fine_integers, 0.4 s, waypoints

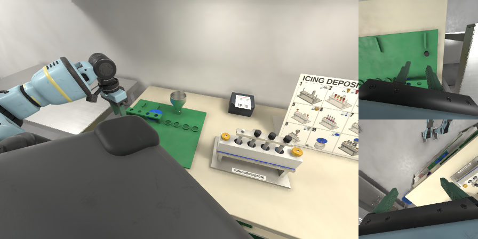R 349 -314 1304, 0 0 -100, 0 100 0, 110. L 240 584 1006, 0 0 -100, -20 98 0, 40. Base. Head 48 43. Camera 115 62 1409, 49 55 -68, 75 -67 0
34878,-31397,130445,-11,-31413,-71,11000,24001,58352,100588,-3217,31249,-71,3990,0,0,0,8423,7444

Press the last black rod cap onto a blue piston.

34883,-31392,130449,-12,-31413,-62,11000,22237,61302,94204,-3298,31265,42,3500,-9,4,3,8409,7447
